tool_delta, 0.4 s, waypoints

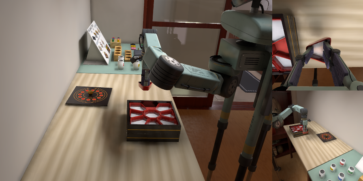R 70 491 1123, -1 100 1, -2 -1 100, 34. Base. Camera 621, 2 43 90, 100 -4 0

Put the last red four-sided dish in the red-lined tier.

R485397501501499498501 B500500500
